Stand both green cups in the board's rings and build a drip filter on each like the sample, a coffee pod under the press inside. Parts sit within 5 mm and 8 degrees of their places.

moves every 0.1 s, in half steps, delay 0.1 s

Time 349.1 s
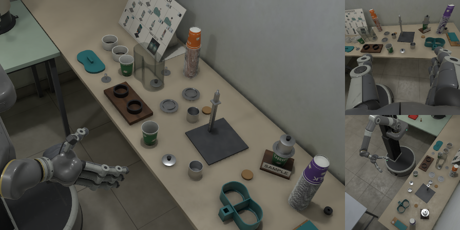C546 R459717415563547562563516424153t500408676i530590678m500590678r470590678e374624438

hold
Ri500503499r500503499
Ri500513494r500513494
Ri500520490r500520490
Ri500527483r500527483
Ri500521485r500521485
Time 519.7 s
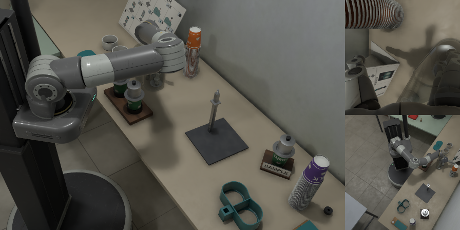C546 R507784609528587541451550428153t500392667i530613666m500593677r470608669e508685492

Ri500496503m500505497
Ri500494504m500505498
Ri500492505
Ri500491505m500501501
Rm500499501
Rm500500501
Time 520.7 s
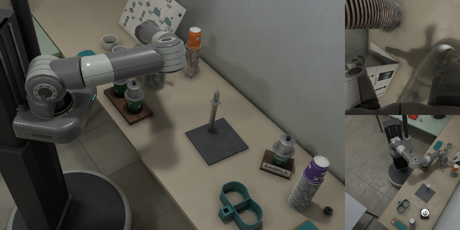C546 R507784609528587541451549428153t500392667i530609668m500591679r470608669e508685492

Rm500506496
Ri500502499
Ri500497503m500508496
Ri500495504m500510495
Ri500494505m500508497
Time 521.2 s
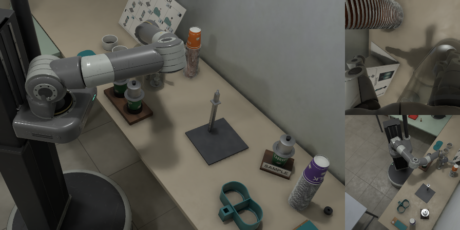C546 R507784609528587541451550428153t500392667i530613666m500593677r470608669e508685492

Ri500489507m500506498
Ri500486509m500505498
Ri500489507m500508497
Rm500511495
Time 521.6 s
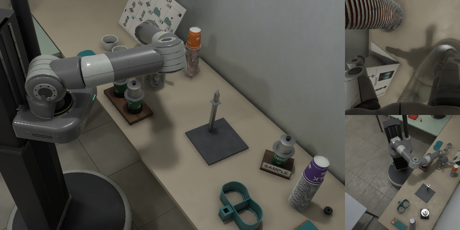C546 R507784609528587541451550428153t500392667i530611668m500592678r470608669e508685492

hold
hold
hold
R501500502
R501496502
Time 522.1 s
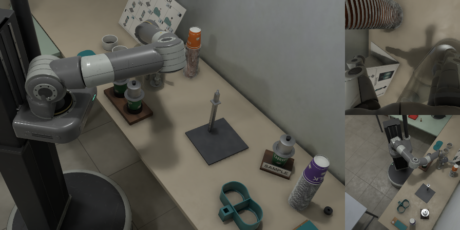C546 R507784609528587541451549428153t500392667i530611668m500593678r470608669e508685492

R500492500
R500490500
R500492500
Rm500501499
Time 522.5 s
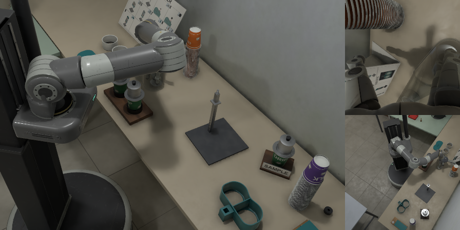C546 R507783609528586541451550428153t500392667i530610669m500595677r470608669e508684492

Rm500504497
Rm500506496
Rm500507496
Rm500511494
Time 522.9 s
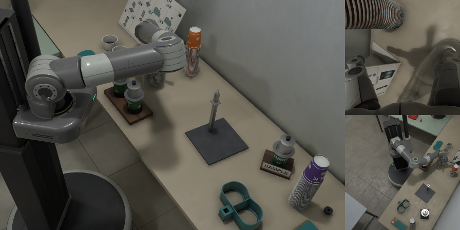C546 R507783609528586542452551429153t500392667i530609670m500592677r470608669e508684492

Rm500513493
hold
R499496498
R495484496
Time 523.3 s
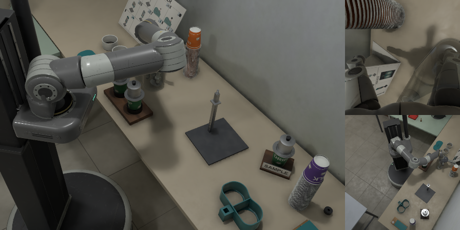C546 R507782609528586542452550429153t500392667i530610669m500595676r470608669e508684492

R491468496e499484491
R494450497
R497440499
R497436499
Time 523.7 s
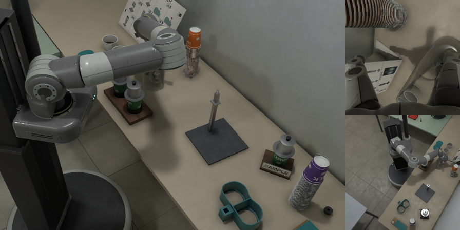C546 R506774608529586542452551429153t500392667i530610669m500595675r470608669e507680490

R497438499e492462491
R500438500e493466488
R502436499e491464489
R500436500e490462490
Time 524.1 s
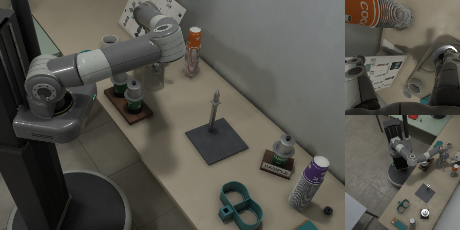C546 R506760608529586542452551429153t500392667i530610669m500595675r470608669e506671488

R498438501e489462493
R500438500e488464491
R500438500e488466491
R500442500e489470493
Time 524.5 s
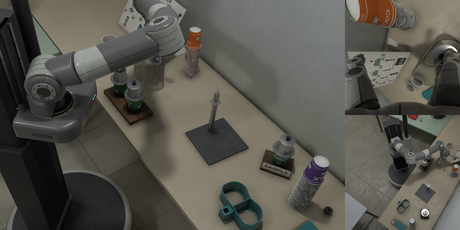C546 R506746608529586542452551429153t500392667i530610669m500595675r470608669e503662486

R500452500e492476493
R500474500
hold
hold
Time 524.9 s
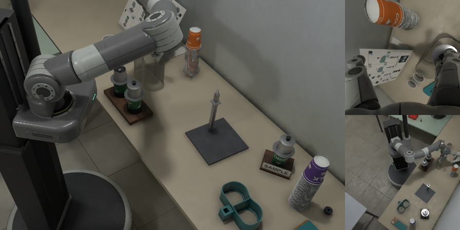C546 R506738608528586542452550428153t500392667i530610669m500596675r470608669e501657484

hold
R482494489502500499500
R464488477502500496500
R443482466505500493500e483464475
R429482458507500492500e480458473
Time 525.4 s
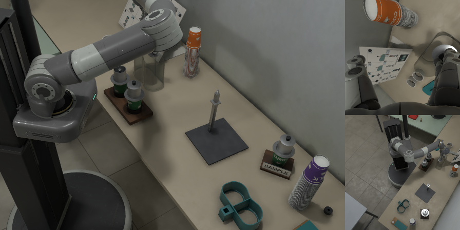C546 R502737606530586543452552429153t500392667i530610669m500596675r470608669e500654482

R420484454508502491500e476454475
R416488454508502491500e472452484
R415496452507500492500e472456491
R417502453505500493500e471458498
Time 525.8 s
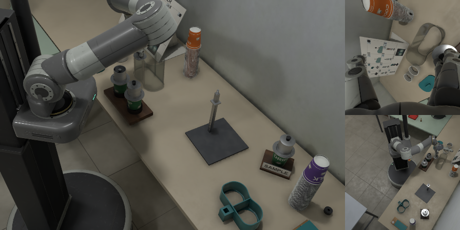C546 R485733596536580548456560433153t500392667i530610669m500596675r470608669e495645477

R427506454504500495500e474466503
R437510458502500496500e481474507
R455514466
R470514476
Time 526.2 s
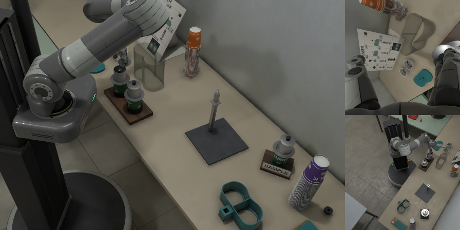C546 R469735586540576551459565436153t500392667i530610669m500596675r470608669e490637477

R485508486
hold
hold
hold
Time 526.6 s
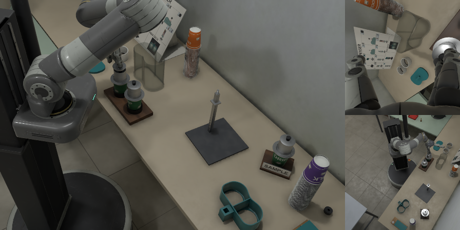C546 R465736582540576551459565436153t500392667i530610669m500596675r470608669e488635478

R501506502
R501512502
R501516502
R501516502
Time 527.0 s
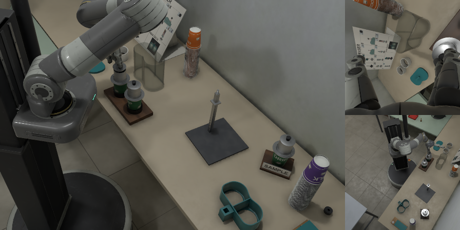C546 R465738583540576551459564436153t500392667i530610669m500596675r470608669e489636479

R500512500
R500508500
R499504498
R499502498
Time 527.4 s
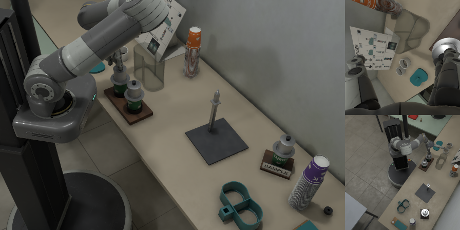C546 R465741583540576551459564436153t500392667i530610669m500596675r470608669e490637481

hold
hold
Ri500509493m500492503
Ri500513490m500491503
Ri500514489
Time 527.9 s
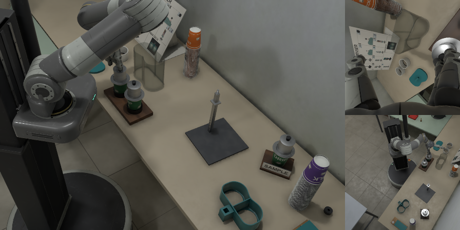C546 R465741583540577550459564435153t500392667i530612667m500593676r470608669e490637481

R501500502502500499500i500508494
R500500500i500498502e504506500
Ri500495504
Ri500495504
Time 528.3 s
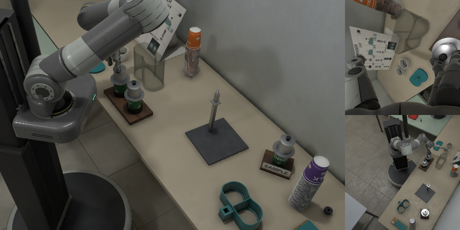C546 R465741583540576551459564436153t500392667i530621660m500587678r470608669e490638481

hold
Ri500497502
Ri500497502
Ri500497502
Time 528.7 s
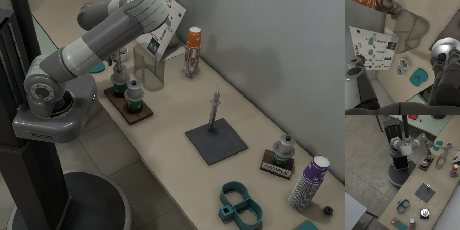C546 R465741583540576551459564436153t500392666i530617663m500587678r470608669e490638481

Ri500497502
Ri500497502
hold
Ri500499501
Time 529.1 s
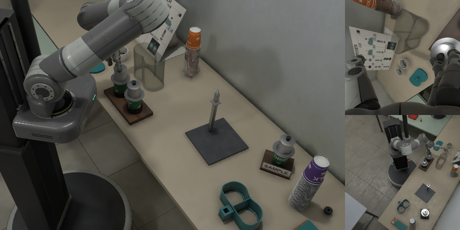C546 R465741583540577550459564435153t500392666i530615665m500587678r470608669e490638481

R500490500i500501500
R500476500i500502499
R497452502e483476475
R495432503e476468466
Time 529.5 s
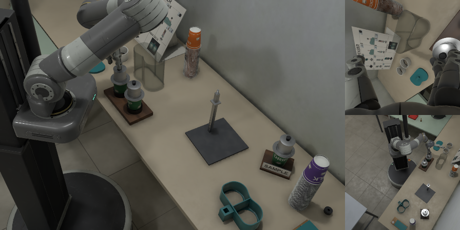C546 R465737583540576551459564436153t500392666i530616664m500587678r470608669e489636479

R491418505e470464464
R486410508e468466465
R484414509e472472472
R484424509e477478481
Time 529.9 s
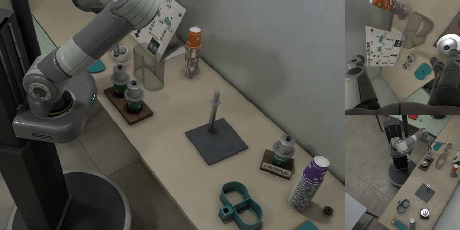C546 R463719584540576551459564436153t500392666i530617664m500587678r470608669e483629471

R488438507e483484487
R491454505e488490491
R497472502
hold
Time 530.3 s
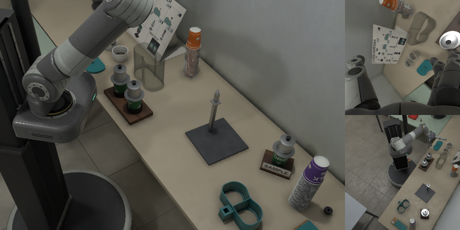C546 R460706585540576551459564436153t500392666i530617664m500587678r470608669e479626468

R501498502
hold
hold
hold
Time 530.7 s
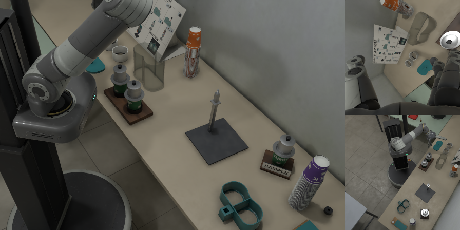C546 R460706586540576551459564436153t500392666i530617664m500587678r470608669e479625467

hold
hold
hold
hold
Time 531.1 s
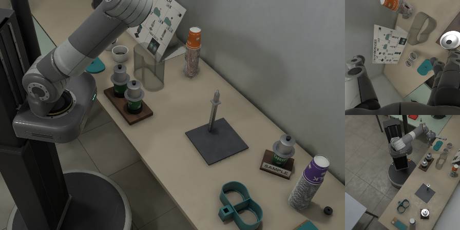C546 R460706586540576551459565436153t500392666i530617664m500587678r470608669e479625467

hold
hold
hold
hold
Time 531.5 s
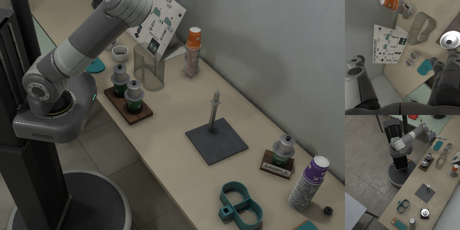C546 R460706586540576551459565436153t500392666i530617664m500587678r470608669e479625467

done
